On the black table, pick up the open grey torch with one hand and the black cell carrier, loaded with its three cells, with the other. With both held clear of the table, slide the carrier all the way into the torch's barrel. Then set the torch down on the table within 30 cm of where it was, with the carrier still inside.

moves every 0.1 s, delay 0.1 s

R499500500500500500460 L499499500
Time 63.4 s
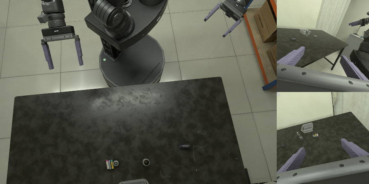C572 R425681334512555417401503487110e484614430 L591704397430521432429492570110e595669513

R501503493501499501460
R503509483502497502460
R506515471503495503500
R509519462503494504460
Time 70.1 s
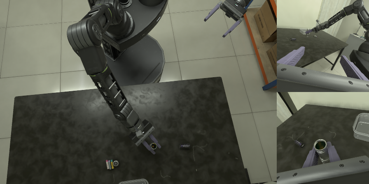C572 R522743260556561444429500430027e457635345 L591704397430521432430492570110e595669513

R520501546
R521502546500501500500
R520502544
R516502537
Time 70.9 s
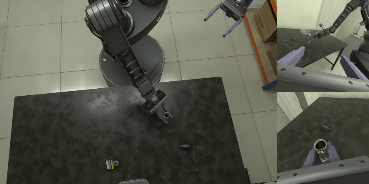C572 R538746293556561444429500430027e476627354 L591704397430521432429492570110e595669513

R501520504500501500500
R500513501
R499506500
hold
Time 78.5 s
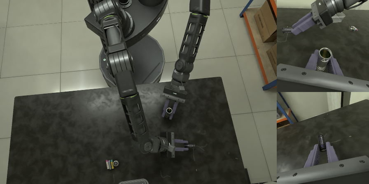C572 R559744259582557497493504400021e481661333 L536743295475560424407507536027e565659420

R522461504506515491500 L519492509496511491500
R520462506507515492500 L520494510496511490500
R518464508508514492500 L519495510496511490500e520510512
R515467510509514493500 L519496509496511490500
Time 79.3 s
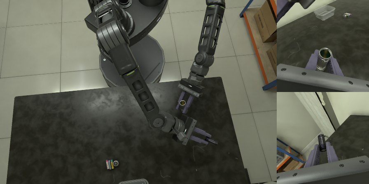C572 R575715267586543472455535417021e475637345 L553739302469560427430537561027e581665431

R505482524513512497500 L520496511496511490500
R504484527513512497500 L519496511496511491500
R502488529513511498500 L519496511496510491500
R501492530513509499500 L519497511496510490500
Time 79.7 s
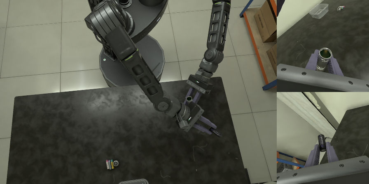C572 R577707277582545464444552436021e472627353 L562737306465561429448551569027e586668436

R500494534514509500500 L519497511497511490500
R499495539515509500500 L519497511497511490500
R497497543516509501500 L520496512496511490500
R496500545516508501500 L520496512496510491500e508509509
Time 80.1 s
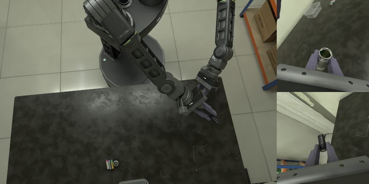C572 R576705292577553464436564458021e467621361 L570736311464563431468561573027e590671440

R496501536512506502500 L514497509497508493500e505508506
R497502526508503502500 L509498506498505495500e502505503
R497503521507502501500 L507499505499504496500e501505502
R497502520506503500500e489502497 L506498505499504497500e502504502
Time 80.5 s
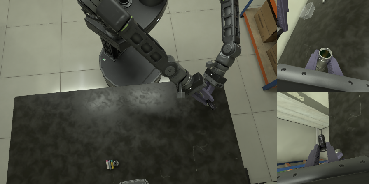C572 R575706306572561467431568475021e462618363 L576735314462564433482566573027e592673442

R497501521506502501500e490502499 L507498504498503497500
R494502530509503502500e490500503 L508498505498504496500
R490505547514504503500e488495509 L509497506498505495500
R488506553515505504500e490493513 L506498506
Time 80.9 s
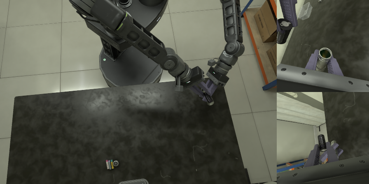C572 R572707318569566472429569487021e457617366 L580735316462565434491569572027e592674444

R489508554516505505500e494494513 L502498503499501499500
R498513540512503504500 L500499501500501499500
R510519518506501502500
R514518503
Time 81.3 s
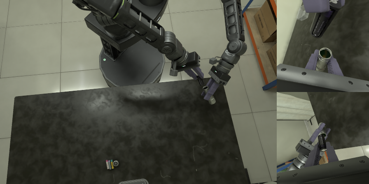C572 R570712337564575481425566505021e458617367 L581735317462565434495569572027e592674444

R509512498501500500500
R504504497
hold
hold
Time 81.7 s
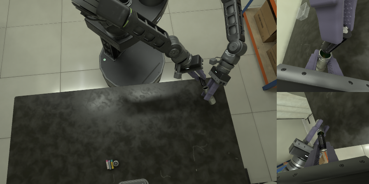C572 R574717336564575483424565506021e461619363 L581735317462565434495569572027e592674444

hold
R500500500
R501502499
R501503498
R502502498
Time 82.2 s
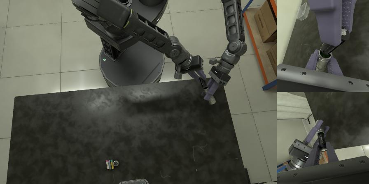C572 R574718335563575482424565506021e462619362 L581735317462565434494569572027e592674444

R502501498
R501501498
R501501500
R501501501
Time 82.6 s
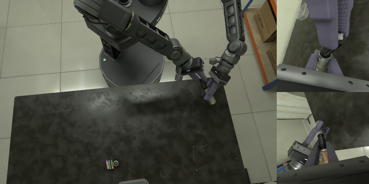C572 R575719334564575482424565506021e463620361 L581735317462565434494569572027e592674444

R501500502
R501500502
R501501501
R500500499501499500500
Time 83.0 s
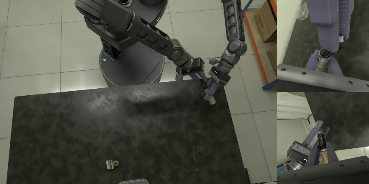C572 R575719334564575482424565506021e464620361 L581735317462565434494569572027e592674444

R500500498503498500500
R499501497505496500500
R499500497505495499500
R500499497505495499500
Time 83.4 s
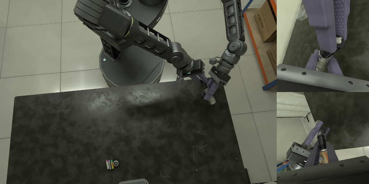C572 R576720333564576489424565506021e459626354 L581735317462565434494569572027e592674444

R500499497505496499500
R500500497505496499500
R501500497505496499500
R501500497505496499500
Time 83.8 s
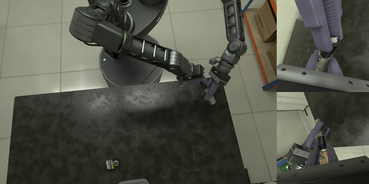C572 R576720331565576500424565506021e455635345 L581735317462565434494569572027e592674444

R501501498504497499500
R501501498502498500500
R502501498
R503503498
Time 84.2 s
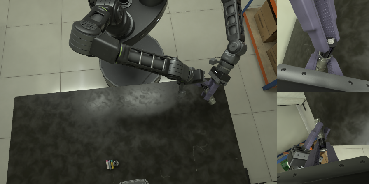C572 R576721330566575506424565506021e454641341 L581735317462565434494569572027e592674444

R503503498
R502502498
R501501499
hold
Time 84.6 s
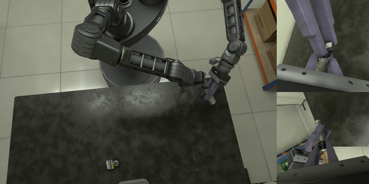C572 R578722328565575506424565506021e455642340 L581735317462565434494569572027e592674444

hold
hold
R499499501500499500514
hold
R500499501
